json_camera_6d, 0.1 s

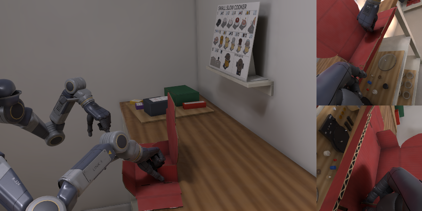R 9 244 1120, 64 76 12, 19 -30 94, 0, tips 11 36 124, 17 48 125, 6 46 62, -10 43 56, -22 42 51. L -239 124 1352, 11 96 25, -83 -5 56, 71, tips 15 12 123, 15 -106 124, 6 -43 75, -10 -40 66, -21 -39 59. Base. Camera 1421, -6 -96 -28
{"right": {"position": [0.009, 0.244, 1.120], "rotation": [-0.748, 0.575, 0.332, 0.187, -0.297, 0.936], "gripper": 0.000, "thumb": [0.011, 0.036, 0.124], "index": [0.017, 0.048, 0.125], "middle": [0.006, 0.046, 0.062], "ring": [-0.010, 0.043, 0.056], "little": [-0.022, 0.042, 0.051]}, "left": {"position": [-0.239, 0.124, 1.352], "rotation": [-0.552, 0.269, -0.789, -0.826, -0.048, 0.561], "gripper": 0.071, "thumb": [0.015, 0.012, 0.123], "index": [0.015, -0.106, 0.124], "middle": [0.006, -0.043, 0.075], "ring": [-0.010, -0.040, 0.066], "little": [-0.021, -0.039, 0.059]}, "base": [0.000, 0.000, 0.000]}

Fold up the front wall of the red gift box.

{"right": {"position": [0.007, 0.258, 1.126], "rotation": [-0.776, 0.546, 0.315, 0.185, -0.280, 0.942], "gripper": 0.001, "thumb": [0.019, 0.069, 0.109], "index": [0.023, 0.019, 0.107], "middle": [0.006, 0.045, 0.062], "ring": [-0.011, 0.042, 0.056], "little": [-0.021, 0.041, 0.051]}, "left": {"position": [-0.232, 0.131, 1.343], "rotation": [-0.581, 0.302, -0.756, -0.800, -0.039, 0.599], "gripper": 0.072, "thumb": [0.015, 0.013, 0.123], "index": [0.014, -0.106, 0.123], "middle": [0.006, -0.044, 0.075], "ring": [-0.010, -0.040, 0.066], "little": [-0.022, -0.039, 0.060]}, "base": [0.000, 0.000, 0.000]}
